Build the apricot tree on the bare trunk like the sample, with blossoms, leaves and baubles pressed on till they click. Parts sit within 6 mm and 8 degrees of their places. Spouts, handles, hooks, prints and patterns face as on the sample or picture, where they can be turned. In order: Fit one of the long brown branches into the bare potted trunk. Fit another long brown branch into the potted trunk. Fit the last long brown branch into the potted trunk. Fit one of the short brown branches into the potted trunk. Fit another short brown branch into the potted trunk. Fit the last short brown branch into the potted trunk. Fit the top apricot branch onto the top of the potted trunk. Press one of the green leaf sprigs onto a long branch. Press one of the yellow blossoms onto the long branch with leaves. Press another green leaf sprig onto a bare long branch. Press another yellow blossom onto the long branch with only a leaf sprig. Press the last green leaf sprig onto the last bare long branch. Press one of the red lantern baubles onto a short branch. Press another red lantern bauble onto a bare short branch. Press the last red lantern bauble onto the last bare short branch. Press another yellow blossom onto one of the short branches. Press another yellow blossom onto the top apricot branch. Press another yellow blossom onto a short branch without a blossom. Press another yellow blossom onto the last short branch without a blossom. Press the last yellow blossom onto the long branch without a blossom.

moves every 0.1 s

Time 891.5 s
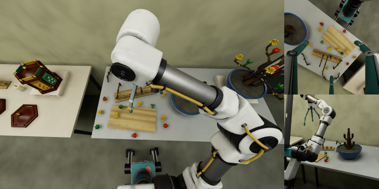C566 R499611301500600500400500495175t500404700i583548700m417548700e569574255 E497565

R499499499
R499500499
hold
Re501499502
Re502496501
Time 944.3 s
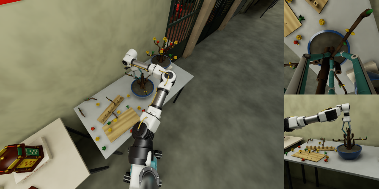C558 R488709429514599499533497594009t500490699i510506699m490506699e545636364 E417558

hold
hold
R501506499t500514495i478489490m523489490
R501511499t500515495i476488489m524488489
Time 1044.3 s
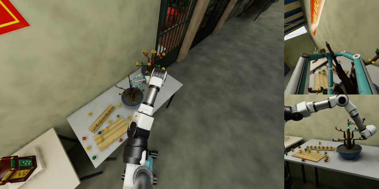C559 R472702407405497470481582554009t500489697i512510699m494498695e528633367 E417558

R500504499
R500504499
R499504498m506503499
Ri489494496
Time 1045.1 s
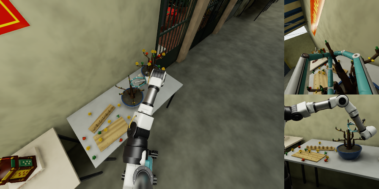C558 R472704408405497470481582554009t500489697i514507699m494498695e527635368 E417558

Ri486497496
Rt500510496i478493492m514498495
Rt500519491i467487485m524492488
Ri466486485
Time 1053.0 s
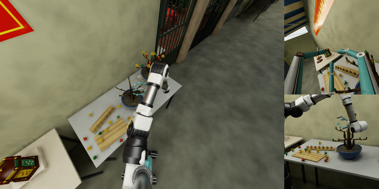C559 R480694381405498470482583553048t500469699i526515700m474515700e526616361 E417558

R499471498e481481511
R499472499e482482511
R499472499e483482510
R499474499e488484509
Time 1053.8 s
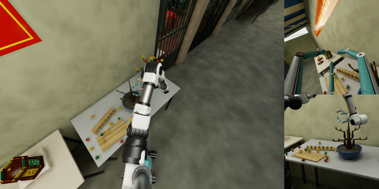C558 R479696381405498470481583553048t500469699i526515700m474515700e517617365 E417558

hold
hold
R494492500e506499498
R487487502e511492493
R475486501e509489492
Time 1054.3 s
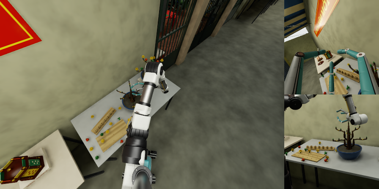C559 R478694381405498470481583553048t500469699i526515700m474515700e519615364 E417558

R463491497501500500500e503490494
R449502490504500498500
R438514485508500495500
R432522481514500491500
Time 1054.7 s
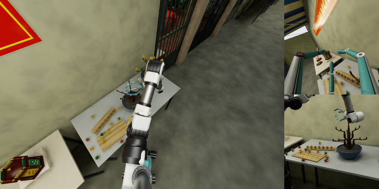C559 R463694379405500470483581556048t500469699i526515700m474515700e519610361 E417558

R430525478518499488500
R431526477522498485500
R432527476524497484500
R432528476526496483500
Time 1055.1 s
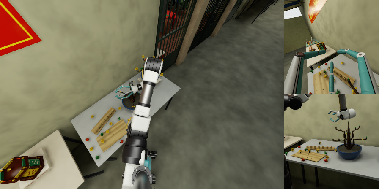C559 R440705372407521470492568573048t500469699i526515700m474515700e515603358 E417558

R432529475527494481500
R432529474528492480500
R434530473528490479500
R439531471526489480500
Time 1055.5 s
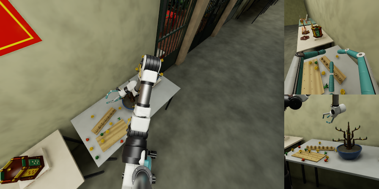C558 R417717365417549474497543590048t500469699i526515700m474515700e511599356 E417558

R443532471525488480500e495522517
R454528472521489483500
R468522475516490486500e520552526
R479517479512492489500
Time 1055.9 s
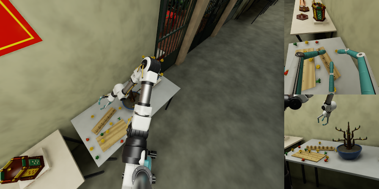C558 R402729356432570478490521597048t500469699i526515700m474515700e514610363 E417558

R483516481510493490500
R482516482510494491500
R480522476511492489500
R476531463515487485500
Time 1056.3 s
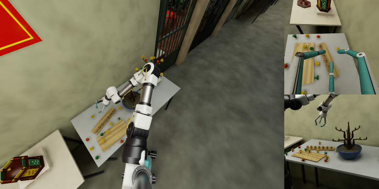C558 R396735350442580482484511598048t500469699i526515700m474515700e514626370 E417558

R478540450517483481500
R487545442517481478500
R499545441516481478500
R510545440515481478500
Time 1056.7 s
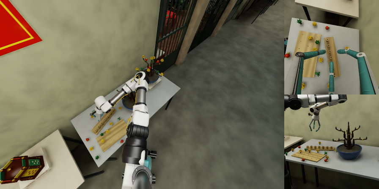C558 R392750333465593488464499593048t500469699i526515700m474515700e498658376 E417558

R514547440513481479500
R512550442511482480500e447594472
R504556448509484482500e447578466
R495561456507487485500
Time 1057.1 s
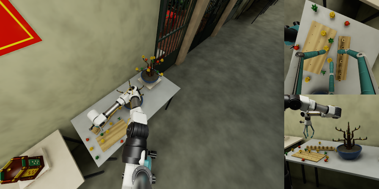C558 R397768315490599496445498583048t500469699i526515700m474515700e480692368 E417558

R486563467505490489500
R480558479
R479548489
R482536496501499500500
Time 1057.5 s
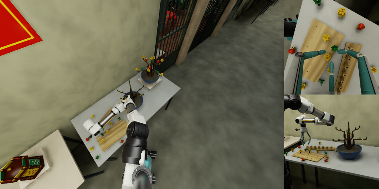C558 R393786308500600500438500578048t500469699i526515700m474515700e468708357 E417558

R488524499
R493512499
hold
hold
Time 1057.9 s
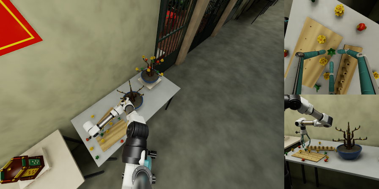C558 R388794308500600500437500578048t500469699i526515700m474515700e466711354 E417558

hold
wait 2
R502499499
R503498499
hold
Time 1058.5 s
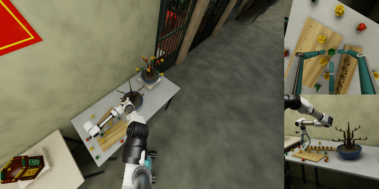C558 R389794308500600500437499578048t500469699i526515700m474515700e467711355 E417558

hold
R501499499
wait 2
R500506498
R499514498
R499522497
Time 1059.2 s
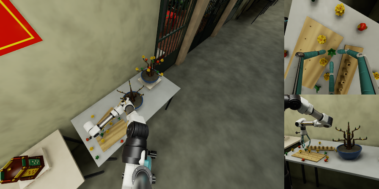C558 R389796307500600500437500578048t500469699i526515700m474515700e467712354 E417558

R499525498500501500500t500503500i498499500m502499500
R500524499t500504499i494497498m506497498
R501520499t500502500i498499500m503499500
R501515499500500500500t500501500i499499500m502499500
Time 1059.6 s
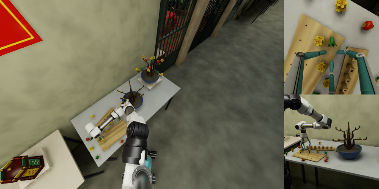C558 R388805307500600500438500578040t500473699i522513699m478513699e467715351 E417558

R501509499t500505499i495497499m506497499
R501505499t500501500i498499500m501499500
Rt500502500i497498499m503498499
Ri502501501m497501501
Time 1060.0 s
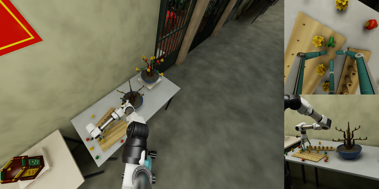C558 R388807307500600500438500578035t500475699i520512699m481511699e467716351 E417558

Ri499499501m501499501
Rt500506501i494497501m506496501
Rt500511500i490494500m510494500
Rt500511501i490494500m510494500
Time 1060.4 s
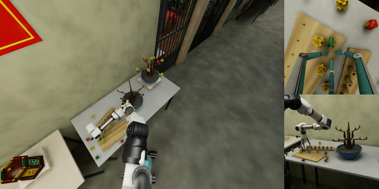C558 R388807307500600500438500578023t500481700i515509700m485508700e467716351 E417558

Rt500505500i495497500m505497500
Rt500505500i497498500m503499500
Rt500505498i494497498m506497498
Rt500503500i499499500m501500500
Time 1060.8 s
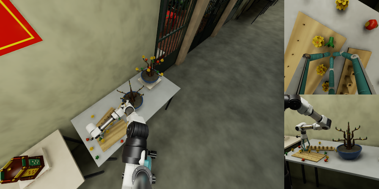C558 R388807307500600500438500578010t500488700i510505700m491505700e467716351 E417558

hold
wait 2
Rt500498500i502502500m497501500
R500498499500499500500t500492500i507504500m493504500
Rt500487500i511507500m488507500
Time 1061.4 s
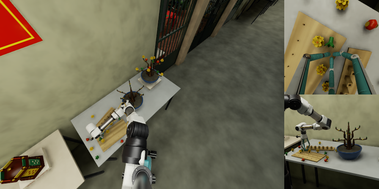C558 R388807307500600500438500578010t500489700i510505700m490506700e467716351 E417558

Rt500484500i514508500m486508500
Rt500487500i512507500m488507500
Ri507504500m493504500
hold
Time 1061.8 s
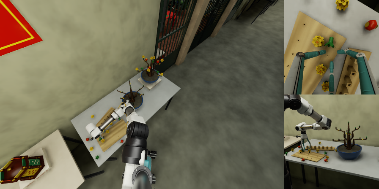C558 R388807307500600500437500578047t500470700i526515700m474515700e467716351 E417558

hold
R501490499
R501482499
R501475500
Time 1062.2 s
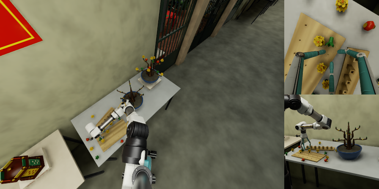C558 R388804307500600500437500578048t500469700i526515700m474515700e467716351 E417558

R501473500
R501473499e499487510
R501474498
R501481499
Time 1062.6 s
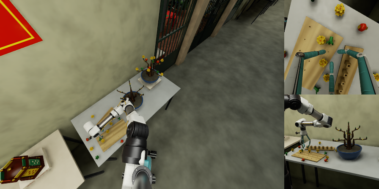C558 R388796307500600500437500578048t500469700i526515700m474515700e466712354 E417558

hold
hold
hold
hold
R500498492
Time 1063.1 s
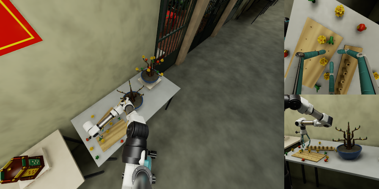C558 R388794307500600500437500578048t500469700i526515700m474515700e466711354 E417558

R500498485
R500496473
R500495463
R500494450
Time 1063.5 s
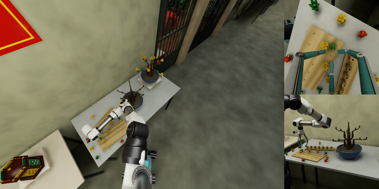C558 R388793298500600500437500578048t500469700i526515700m474515700e463714351 E417558

R499494441
R499495434
R499496432
R499500432e476519462
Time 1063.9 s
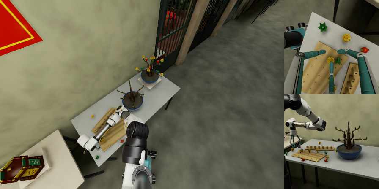C558 R388792280500600500437500578048t500469700i526515700m474515700e456721340 E417558

R499503434500501501500
R499507441
R500510448
R500510460
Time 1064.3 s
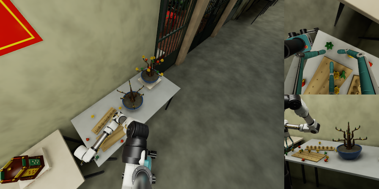C558 R387795258500600500438500578048t500469700i526515700m474515700e449727327 E417558

R501508470
R501505483
hold
hold
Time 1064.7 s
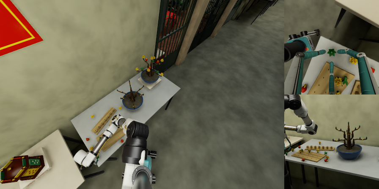C558 R387797253500600500438500578048t500469700i526515700m474515700e447730321 E417558

hold
R500507499
R500515498500499500500
R500523498
R500525498e502502498
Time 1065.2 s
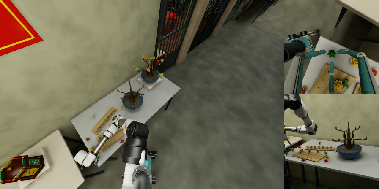C558 R387801252500600500437500578048t500469700i526515700m474515700e448731320 E417558

R501524499500500500500
R501520499t500501500i499500500m501499500
R501514499t500506498i494496498m507496498
R501510499t500502500i499499500m502499500
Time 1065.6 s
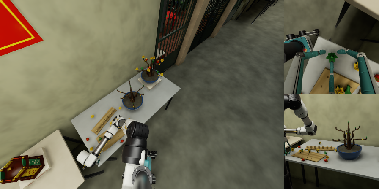C558 R387809252500600500437500578045t500471699i525514699m475514699e449732319 E417558

Rt500505499i494496499m506497499
Rt500498501i502501501m498501501
Rm498501500
Rt500501501i499500501m501499501
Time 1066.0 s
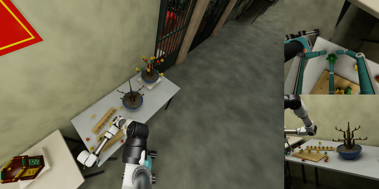C558 R387810252500600500437500578041t500472699i523513699m477513699e449732319 E417558

Rt500509500i492496500m508496500
Rt500512500i489494500m510494500
Rt500513500i489494500m511494500
Rt500502499i497498499m503498499
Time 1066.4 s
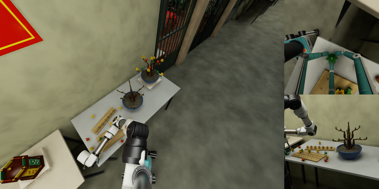C558 R387810252500600500437500578019t500484700i513508700m486508700e449732319 E417558

Rt500507498i492495497m509495497
Rt500504500i497498500m503498500
Rt500505499i495497499m505497499
Rt500508497i489494496m510494496
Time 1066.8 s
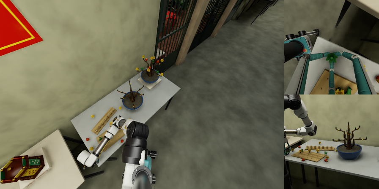C558 R387810252500600500437500578012t500487699i510506699m490506699e449732319 E417558

Rt500512495i483490492m517490492
Rm516490493
Ri485491493
Rm514491494
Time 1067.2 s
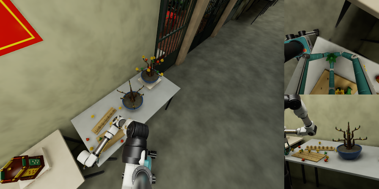C558 R387810252500600500437500578008t500489698i509505698m492505698e449732319 E417558

hold
hold
R500492499
R500486501
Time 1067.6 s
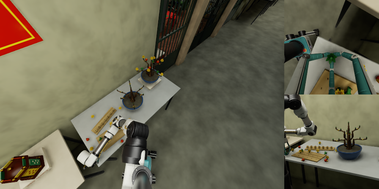C558 R387810252500600500437500578008t500489698i508505698m492505698e449732319 E417558

R500479511
R500477524
R499477540500501500500
R499478551500502500500e511482540
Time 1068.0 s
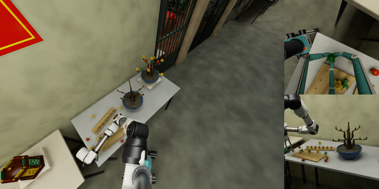C558 R387804257500600500437500578007t500489698i508505698m492505698e450729325 E417558

R499479559
R499479561500502500500
R499480562500503499500
R499481562
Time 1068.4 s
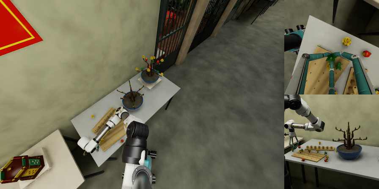C558 R386796279500600499440500580007t500489698i508505698m492505698e455722339 E417558

R498481562501503499500i486492494m513490494
R498481562501503500500e518472536
R499481561501503500500e519470535
R501481562500503500500
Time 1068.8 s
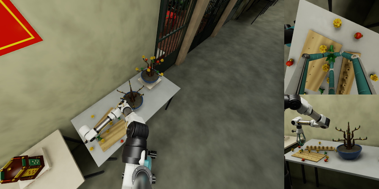C558 R385790300500600500442500582007t500489698i508505698m492505698e461714351 E417558

R503480562500503500500
R505480563500503500500
R508479562501503500500
R511479561501504500500
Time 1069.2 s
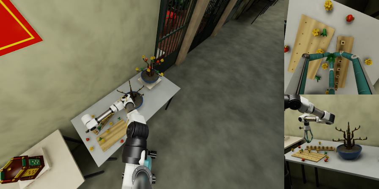C558 R386784321500600500445500584007t500489698i508505698m492505698e469704361 E417558

R514478560501504500500
R516477559500504500500
R518476558500503500500i487491495
R520476557500503500500
